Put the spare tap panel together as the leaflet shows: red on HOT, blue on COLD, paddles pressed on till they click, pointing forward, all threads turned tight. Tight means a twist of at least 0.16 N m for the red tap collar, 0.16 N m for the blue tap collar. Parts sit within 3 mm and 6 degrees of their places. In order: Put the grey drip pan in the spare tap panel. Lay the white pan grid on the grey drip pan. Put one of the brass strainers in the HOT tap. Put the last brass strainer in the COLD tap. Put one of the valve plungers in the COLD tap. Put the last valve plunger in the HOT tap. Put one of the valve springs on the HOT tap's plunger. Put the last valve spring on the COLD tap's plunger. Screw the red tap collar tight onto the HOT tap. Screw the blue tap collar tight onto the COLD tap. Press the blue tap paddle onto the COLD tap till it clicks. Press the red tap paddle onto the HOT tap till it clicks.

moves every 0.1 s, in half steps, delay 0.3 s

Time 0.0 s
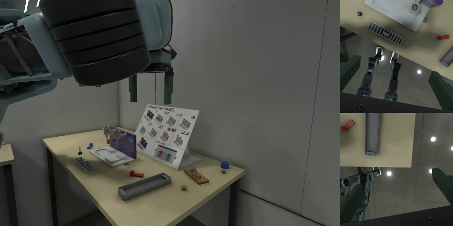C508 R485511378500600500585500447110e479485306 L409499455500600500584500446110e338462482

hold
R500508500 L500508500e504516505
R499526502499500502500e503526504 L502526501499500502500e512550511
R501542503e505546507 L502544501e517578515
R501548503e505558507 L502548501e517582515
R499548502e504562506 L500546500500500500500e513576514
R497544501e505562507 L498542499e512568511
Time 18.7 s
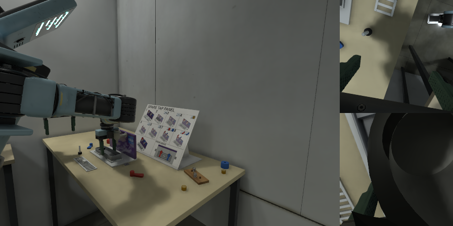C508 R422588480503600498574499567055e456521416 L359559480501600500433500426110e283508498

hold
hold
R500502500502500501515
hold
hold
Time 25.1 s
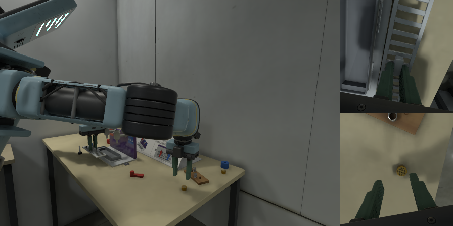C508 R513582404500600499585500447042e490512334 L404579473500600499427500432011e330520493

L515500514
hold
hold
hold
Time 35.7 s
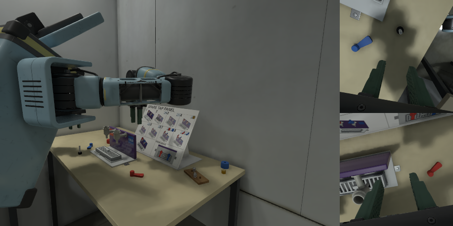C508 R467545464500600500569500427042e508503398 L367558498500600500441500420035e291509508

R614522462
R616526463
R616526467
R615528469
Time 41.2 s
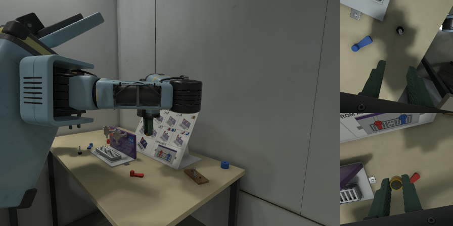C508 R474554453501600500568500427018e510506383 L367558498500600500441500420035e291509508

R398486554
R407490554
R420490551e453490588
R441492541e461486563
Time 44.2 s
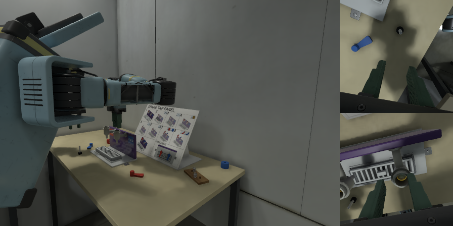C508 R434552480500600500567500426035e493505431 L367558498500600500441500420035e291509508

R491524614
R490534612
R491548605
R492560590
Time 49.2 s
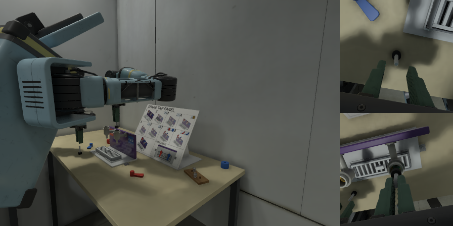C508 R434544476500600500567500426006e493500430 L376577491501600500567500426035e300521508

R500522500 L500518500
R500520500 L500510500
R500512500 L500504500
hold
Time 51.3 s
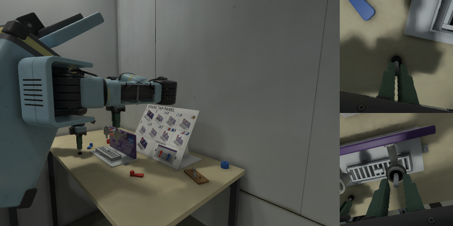C508 R434551476500600500567500426022e494504430 L376585491500600500567500426006e300526507

R552482473500518500512 L531384505
R581498456500528500500e545496422 L549388509
R600510446500536500500e554504395 L570402513
R606520442500538500500e548510385 L591420515
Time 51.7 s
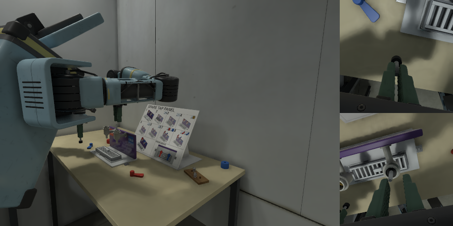C508 R438543473500600500563500422022e495501428 L378565492501600500567500426006e302518509

R606528442500538500500 L602442516
R605530444500538500500 L607462519502502501500
R604534446500538500500 L595482517
R604536446500538500500 L571494514e566484480
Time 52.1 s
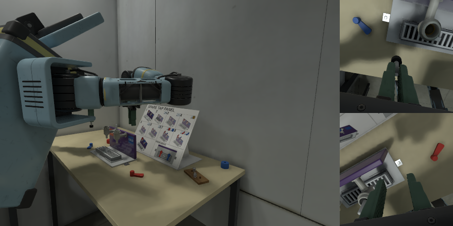C508 R459546461500600500540500408034e506502406 L395545494500600499567499426006e318506510

R603538445498538499500 L542502510
R602538446500538500500 L516502504
R602542446500538500500
R603544447500536500500
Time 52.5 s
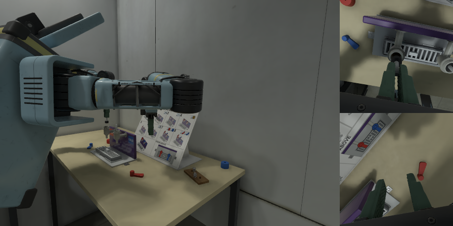C508 R483553448500600500512500401034e510505380 L413541498499600500566500425006e337501506

R602546446500536500500
R602548446501536498500
R595550450501534498500
R588550455500532500500
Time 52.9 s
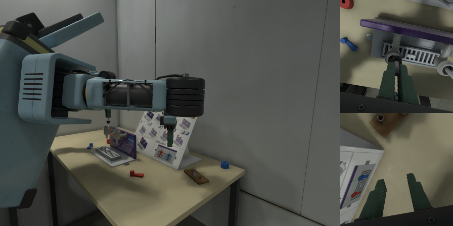C508 R508564434500600500480500402034e507505358 L414541498500600500566500425006e339501505

R570546464500526500500
R546538476500516500500
R522526489500508500500
hold
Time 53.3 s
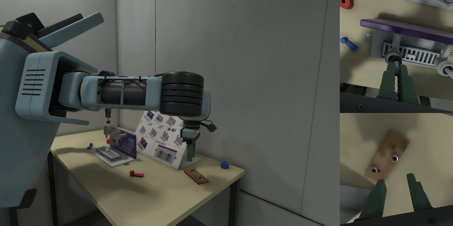C508 R526574424500600500459500409034e505504352 L414541498500600500566500425006e339501505

hold
hold
hold
R500500500
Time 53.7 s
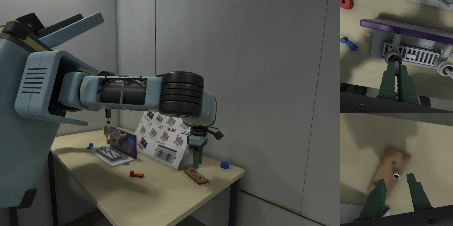C508 R530578421500600500454500411034e505505352 L414541498500600500566500425006e339501505

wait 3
R493524505500478500500 L490508497499500497500
R488544510500458500500 L480516494
R492546507500468500500 L484518496
R496540503500490500491 L495518497
R500528500 L501520498
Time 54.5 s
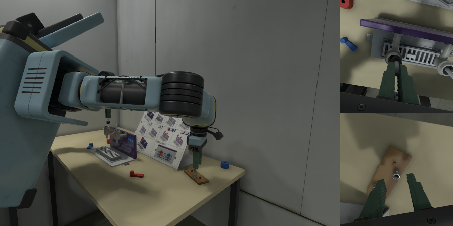C508 R529582422500600500464500407034e506506354 L413543497501600500566499425006e336502506

R500512500501500498477 L501522498
R500504500 L500522500
R498502499500500500500 L499520502
L500512500
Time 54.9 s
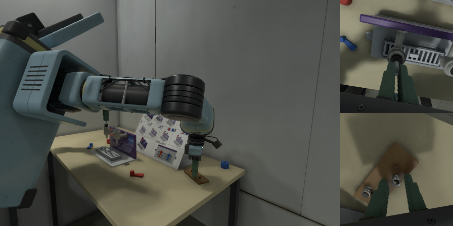C508 R529589423501600500473500404018e506507355 L412547497501600500566499425006e335505506

R500502500500500500495
R500500500500500500504
hold
hold
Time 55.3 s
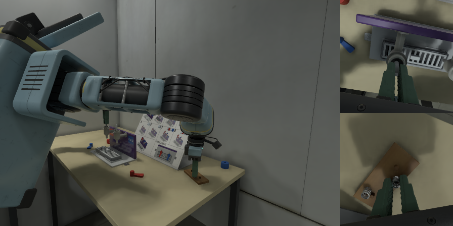C508 R529589423501600500473500404013e506507355 L412550497501600500567499425006e335506507

hold
hold
L500500500500500500516
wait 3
R500482500 L500488500
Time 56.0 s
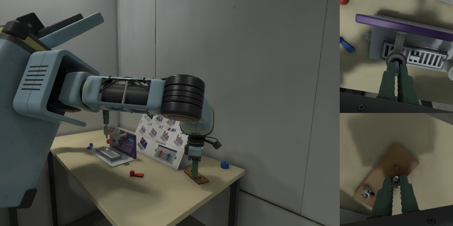C508 R528589423501600500473500404013e506507355 L412550497501600500566499425012e335506506

R500450500 L500464500
R495416502500498500500 L498452508500498500500
R486392509498496499500 L495458522500494500500
R476384517498494499500 L492478546500488500538
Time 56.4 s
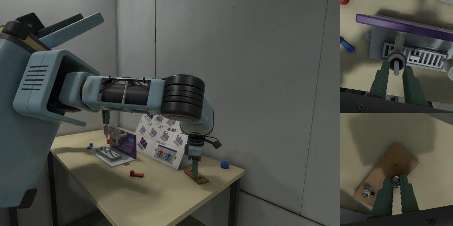C508 R528588423501600500473500404013e506506355 L412549497501600500566499425022e335506506

R461386523498490499500 L488500572500480500500
R449394530498486499500 L483522590500474500500
R437402540499484502500 L481540598500472500500
R426414548499482502500 L482556601500474500500e487518503
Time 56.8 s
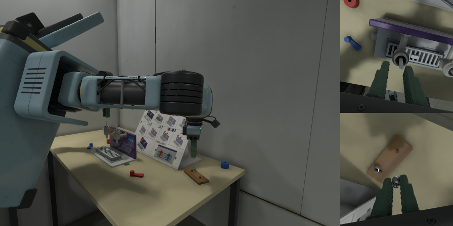C508 R525566425501600500476501403013e505503352 L411541502501600500570499428031e335502507

R417426552500478500500 L484566597502474501500
R411438555500476500500 L483574590502474501500
R406448557498476499500e513494592 L486584580500478500500
R401458562498476499500e508490598 L489586566501482498500
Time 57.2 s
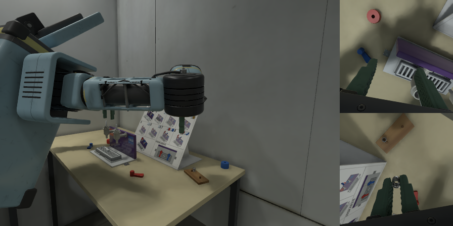C508 R512544434501600500488500401013e508503359 L407549523501600499583499444060e332505508

R400466563499474502500e502490602 L491584547503488499500
R398474563499474502500e494486605 L496568529503492499500
R397482564500474500500e486468601 L501548512
R395486565500474500500e478454601 L501524503
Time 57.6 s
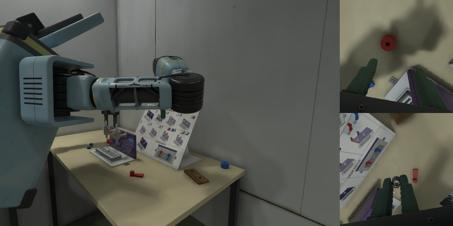C508 R488531449502600500509500400013e510502384 L403569542501600499592499460060e335514506

R396492563499474502500e468454598 L498512499e499508502
R395496565501472503500e461468597
R396502566502472501500e453482600
R396508566500474500500e444490601
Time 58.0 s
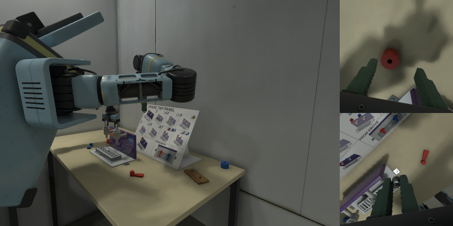C508 R468527462502600499526499403013e507496402 L403578545501600500593499462060e337518505

R395514565500474500500e436496598
R395520565502474501500e430502592
R397524564501474503500e422504586
R404532561499474502500e423512575
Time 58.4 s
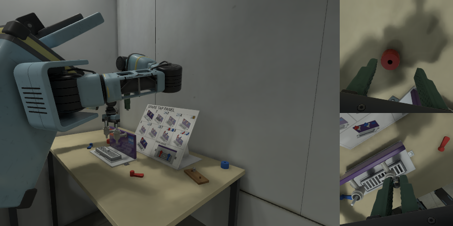C508 R445527477501600499545499411013e496491425 L403578545501600500593499462060e336518505

R414538555502478501500e427516564
R436540541502484501500e447516542
R463536524502490501500e470516523
R486524511
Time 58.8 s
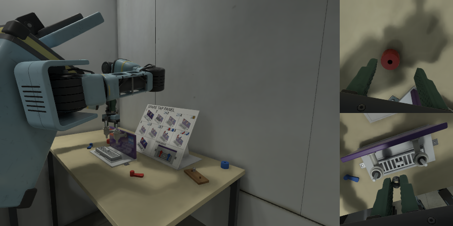C508 R423533491501600499562498422013e479492444 L403578545501600500593499462060e336517505

R496510503
hold
L500502500
R500500500
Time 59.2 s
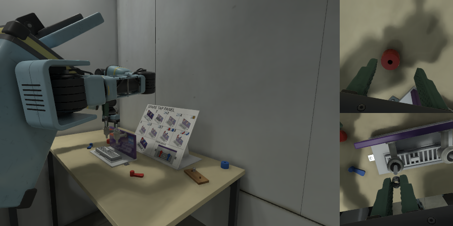C508 R413540498501600500569499427013e471495450 L403578545501600500593499462060e336518505

hold
R500502500
R500508500
R500514500499498502500
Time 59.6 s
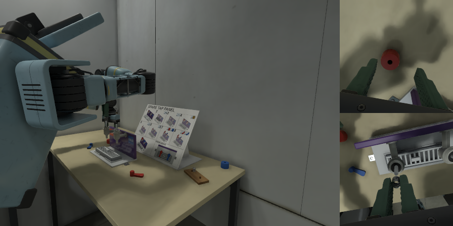C508 R413540498501600500569499427013e471495450 L403578545501600500593499462060e336518505

R502516501
R502518501
R500520500
R498518499
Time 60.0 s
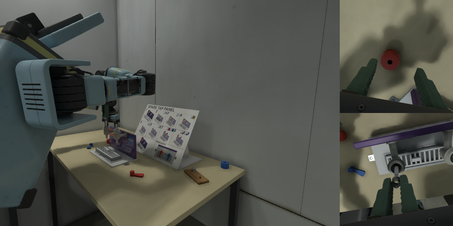C508 R413542498500600500569500428013e471496450 L403578545501600500593499462060e336518505

R498510499
hold
hold
hold
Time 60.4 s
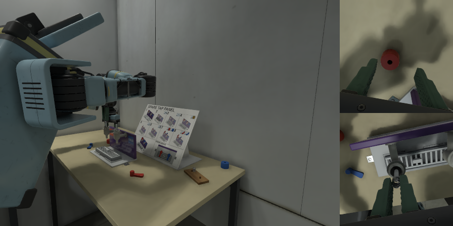C508 R413547498500600500569500428013e472499450 L403578545501600500593499462060e336518505

hold
R502500501
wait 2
R500498500
hold
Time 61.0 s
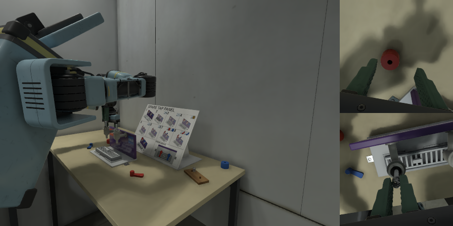C508 R413547498500600500569500428013e472499450 L403578545501600500593499462060e336518505

hold
R500516500
R500530500
R501534498
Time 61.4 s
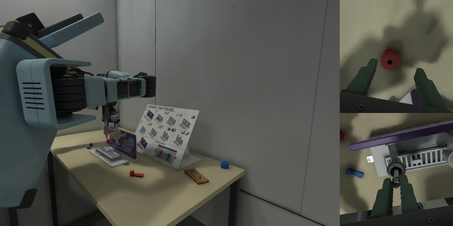C508 R413546498500600500569500428013e472498450 L403578545501600500593499462060e336518505

R500530500
R500520500
hold
R500500500
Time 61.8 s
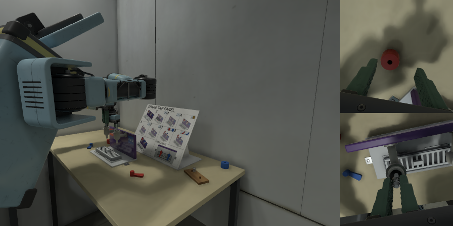C508 R413551498501600500569499428013e472501450 L403578545501600500593499462060e336518505

hold
R500500500500500500512
hold
hold
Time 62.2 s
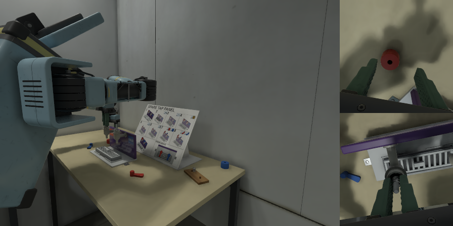C508 R413554498501600500569499428013e472503450 L403578545501600500593499462060e336518505

hold
R500496500
R500474500
R501454498
R504450493500502500500
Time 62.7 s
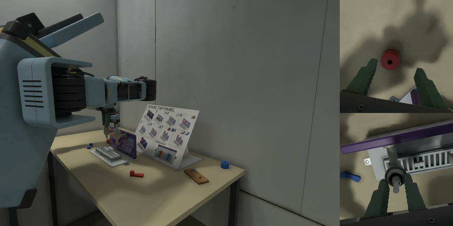C508 R413554498501600500569499428025e472503450 L403578545501600500593499462060e336518505

R514458482500504500509
R535468462500506500500e541478469
R558476440500508500500e565482448
R574484426500510500500
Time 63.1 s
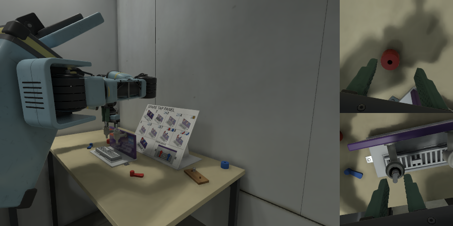C508 R414546497500600500569500427025e472499450 L403578545501600500593499462060e336518505

R586494420500510500500
R593504424498510499500 L500500500
R597508429498512499500
R600512432498512499500e566510392
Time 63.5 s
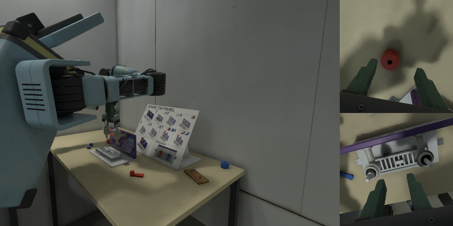C508 R425540485500600501564500424034e485496440 L403578545501600500593499462060e336518505

R601514435500510500500e556508387
R602518442500510500500e544510388
R603520447498512499500
R606522451498512499500
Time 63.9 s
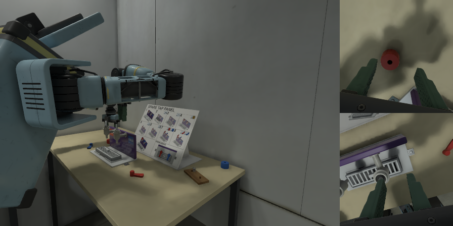C508 R449542467500600500557500418034e504499411 L403578545501600500593499462060e337517505

R607524454500510500500
R608528456500510500500
R608530461498510499500
R608534465499510497500
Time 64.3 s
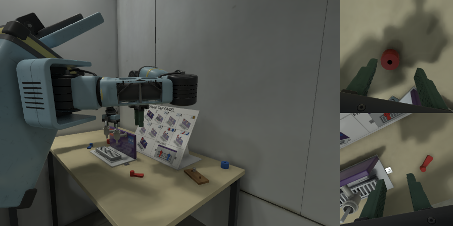C508 R469546456500600500551500414034e509501392 L403578545501600500593499462060e336518505

R608538470501508498500
R607544472500508500500
R605548475500510500500
R602556480501508498500
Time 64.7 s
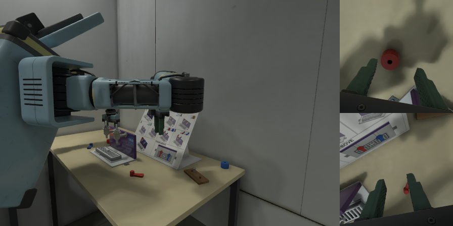C508 R493553446501600500544500410034e510504373 L403578545501600500593499462060e336518505

R593564485501508498500
R570566491
R545562496500504500500
R522546500
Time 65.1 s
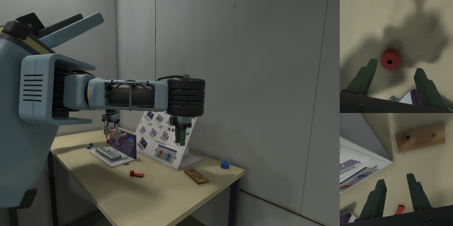C508 R516563440501600500538500408034e509506364 L403578545501600500593499462060e336518505

R508528502
R502512501
hold
R497500501
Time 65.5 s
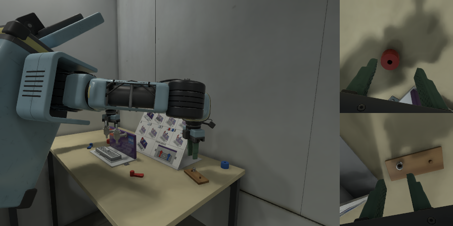C508 R527576438500600500535499406034e509508365 L403578545501600500593499462060e336518505

hold
R500500500500496500500
R503502499500474500500
R504504497500450500500e502494501
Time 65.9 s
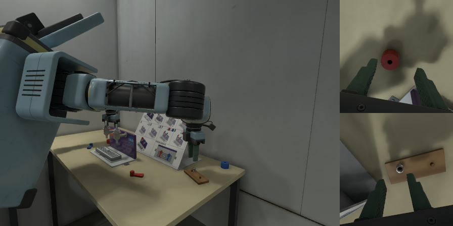C508 R528578438501600500535499406034e509508366 L403578545501600500593499462060e336518505

R504506497500434500500
R505508496501426498500
R505514496500422500500
R505514496500422500500
